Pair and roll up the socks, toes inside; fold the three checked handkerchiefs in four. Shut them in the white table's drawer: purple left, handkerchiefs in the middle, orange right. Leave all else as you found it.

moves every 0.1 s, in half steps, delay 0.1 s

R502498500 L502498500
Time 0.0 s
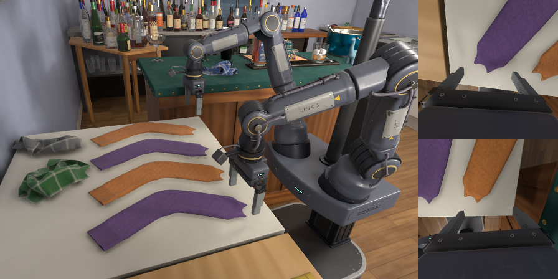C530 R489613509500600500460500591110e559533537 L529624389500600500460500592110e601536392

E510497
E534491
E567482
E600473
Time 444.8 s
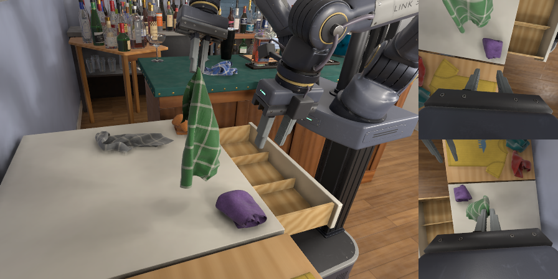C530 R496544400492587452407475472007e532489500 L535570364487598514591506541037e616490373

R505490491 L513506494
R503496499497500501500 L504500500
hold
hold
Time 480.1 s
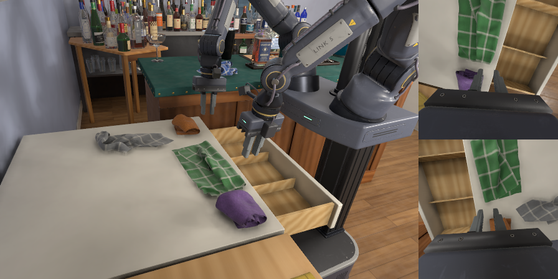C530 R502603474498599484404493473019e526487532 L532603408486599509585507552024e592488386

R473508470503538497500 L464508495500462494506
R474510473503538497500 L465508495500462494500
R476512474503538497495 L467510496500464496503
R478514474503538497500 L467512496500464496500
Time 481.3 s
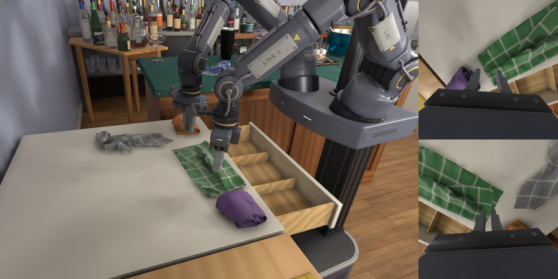C530 R487613458497600495416500554010e521498507 L510611405494600501517499599036e570498397

R487526484501536498500 L479522498501462496500
R489528485501536496500 L481524499501462496500
R490532486503538497495 L479526498499462497500
R490534488503538499500 L481528499499464497500
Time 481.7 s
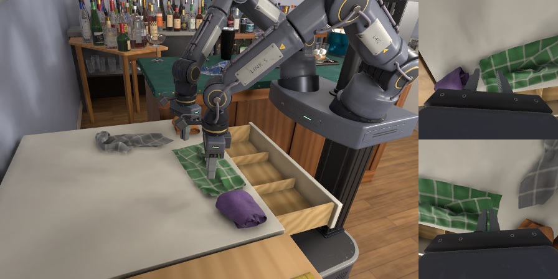C530 R484620454499600498437501578000e520506498 L505617404497600500485499599039e563505402

R492534488503536499500 L483528500501464496500
R495526492501528498500 L489522500501472498500
R498516495501520498500 L493514502501480498500
R498508499 L497506501
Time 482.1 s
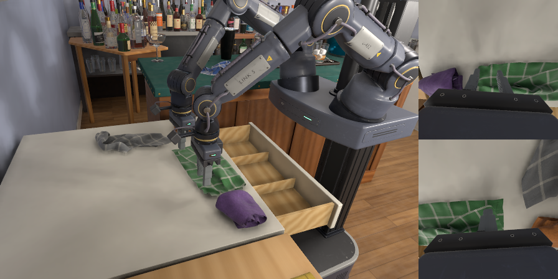C530 R482626452500600500457500590000e519512493 L501623404500600500462500593039e559511404

hold
R502498501
hold
R502498501
R502502501
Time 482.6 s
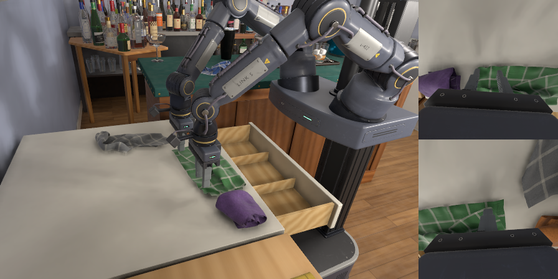C530 R482627452500600500459500591000e519513493 L501623404500600501460500592039e559511404

R502506501
R502508501
R502510501
R502512501
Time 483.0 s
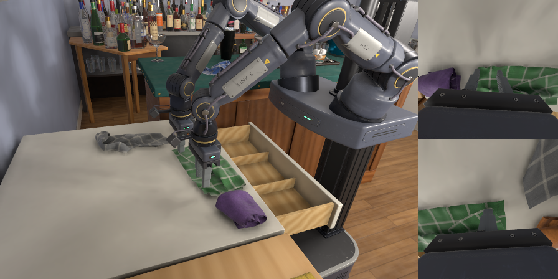C530 R482629451500600500459500591000e519514492 L501623404500600501460500592039e559511404

R501514503
R501510503
R502506501
hold
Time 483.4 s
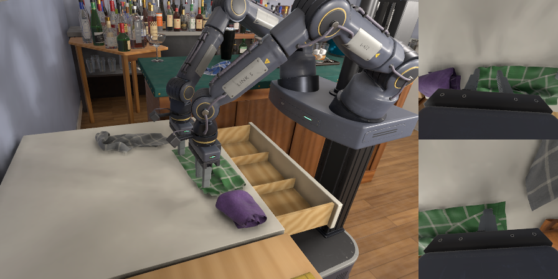C530 R482632452500600500459500591000e519516492 L501623404500600501460500592039e559511404

hold
hold
R508498501
R516498502
R519498501
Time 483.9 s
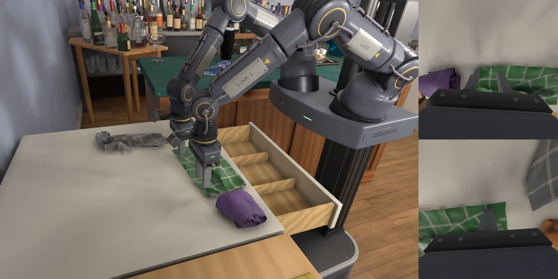C530 R482632452500600500459500591000e519516492 L501623404500600501460500592039e559511404

R519500501
R519500501
R521498502
R521498502
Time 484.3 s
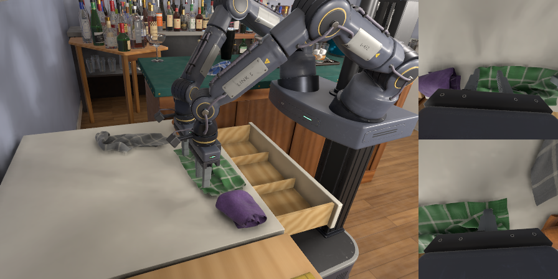C530 R486632452500600500459500591000e520514491 L501623404500600501460500592039e559511404

R519500501
hold
hold
hold
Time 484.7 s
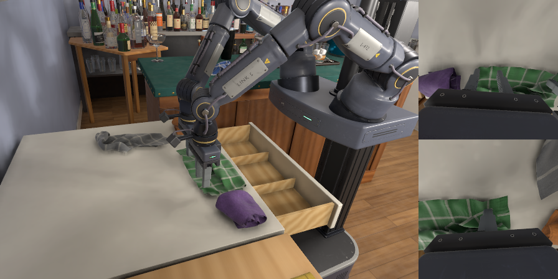C530 R489632452500600500459500591000e521512490 L501623404500600501460500592039e559511404

hold
hold
hold
R503500503
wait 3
R502490501
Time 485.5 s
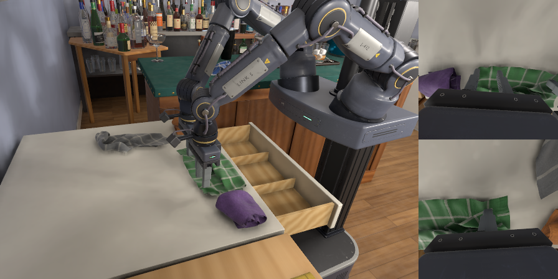C530 R489632452500600500459500591000e521512490 L501623404500600501460500592039e559511404

R502480501500500500510
R500470500
R496466500500500500525
R483472500
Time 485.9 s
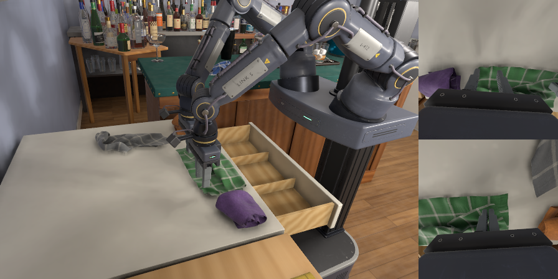C530 R489628452500600500459500591010e522510491 L501623404500600501460500592039e559511404

R470484499500500500517
R463494501
R463496501500500500503
R470496501
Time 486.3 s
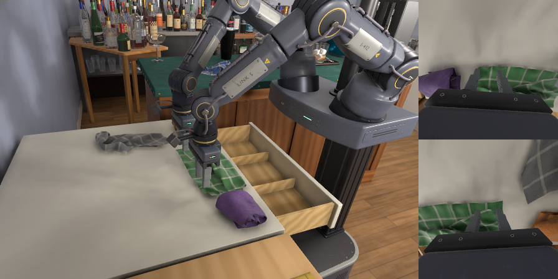C530 R482625452500600500459500591038e521510493 L501623404500600501460500592039e559511404

R480496501
R490500503
R497500501
hold
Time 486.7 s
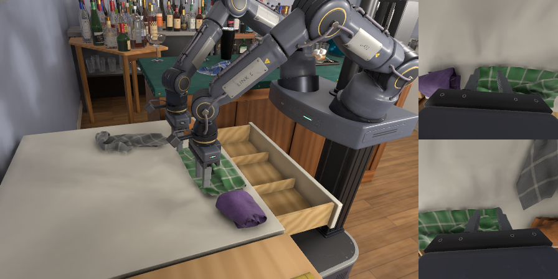C530 R478624452500600500459500591038e519513494 L501623404500600501460500592039e559511404

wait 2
R506508502 L506510502
R507516505501500498500 L511522504
R507522505501500496500 L515526506
R507520505501500496500 L511522504
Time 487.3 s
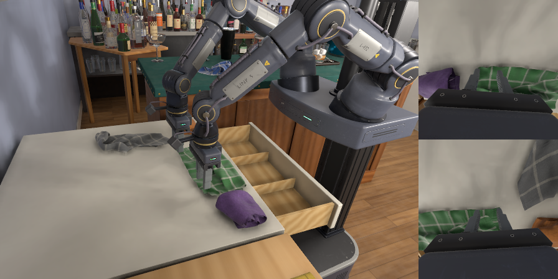C530 R479627452501600501459500591038e518515493 L502626405500600500460500592039e558513404

L507514503
L504504501
R502498501
hold
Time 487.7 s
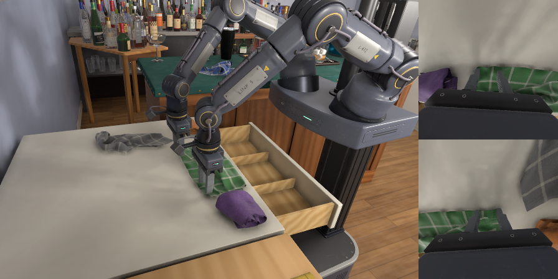C530 R480629453503600501459500591038e518516493 L503629405500600500460500592039e558513404

R502500501 L502500501
R500504500 L502504501
R500510500 L502510501
R501514503 L502512501
R501514503 L502512501498500499497
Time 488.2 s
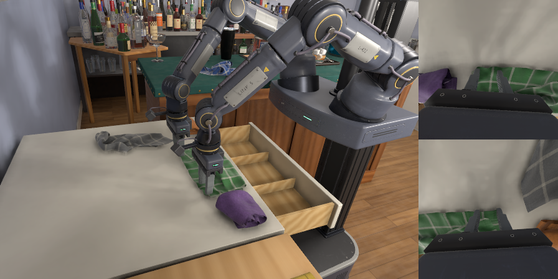C530 R480631453503600501459500591038e518518492 L503631405500600501460500592039e557515404

R502508501 L502508501
hold
L502502501502500501509
hold
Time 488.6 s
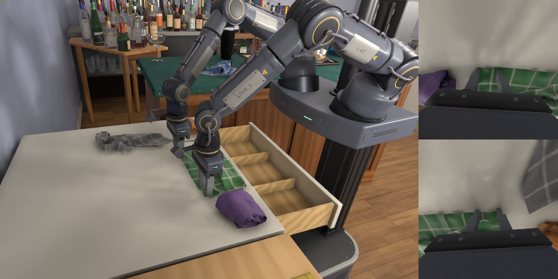C530 R479632453503600501459500591038e517518492 L503632405500600500460500592036e557516405

hold
hold
hold
R503504499501500498492 L501502503500500500491
R503504497501500498490 L500502506500500500490
